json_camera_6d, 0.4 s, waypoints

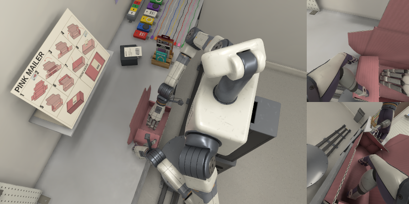R 24 109 1433, -9 41 91, -40 82 -41, 96, tips 17 -12 122, 21 106 124, 4 105 126, -13 107 122, -28 105 102. L -47 226 1306, 21 -22 95, 93 -25 -27, 96, tips 15 12 123, 20 -102 125, 4 -106 125, -13 -107 122, -28 -104 102. Base. Camera 2122, 1 -42 -91
{"right": {"position": [0.024, 0.109, 1.433], "rotation": [0.913, 0.399, -0.090, -0.399, 0.819, -0.413], "gripper": 0.096, "thumb": [0.017, -0.012, 0.122], "index": [0.021, 0.106, 0.124], "middle": [0.004, 0.105, 0.126], "ring": [-0.013, 0.107, 0.122], "little": [-0.028, 0.105, 0.102]}, "left": {"position": [-0.047, 0.226, 1.306], "rotation": [-0.297, -0.942, -0.154, 0.930, -0.250, -0.268], "gripper": 0.096, "thumb": [0.015, 0.012, 0.123], "index": [0.020, -0.102, 0.125], "middle": [0.004, -0.106, 0.125], "ring": [-0.013, -0.107, 0.122], "little": [-0.028, -0.104, 0.102]}, "base": [0.000, 0.000, 0.000]}

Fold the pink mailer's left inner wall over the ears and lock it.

{"right": {"position": [0.027, 0.111, 1.444], "rotation": [0.915, 0.392, -0.097, -0.398, 0.831, -0.388], "gripper": 0.087, "thumb": [0.015, -0.008, 0.122], "index": [0.021, 0.106, 0.124], "middle": [0.005, 0.104, 0.127], "ring": [-0.013, 0.107, 0.122], "little": [-0.028, 0.105, 0.102]}, "left": {"position": [-0.041, 0.226, 1.325], "rotation": [-0.215, -0.976, -0.021, 0.976, -0.215, 0.021], "gripper": 0.096, "thumb": [0.016, 0.012, 0.123], "index": [0.021, -0.106, 0.124], "middle": [0.004, -0.106, 0.126], "ring": [-0.013, -0.107, 0.122], "little": [-0.028, -0.104, 0.102]}, "base": [0.000, 0.000, 0.000]}
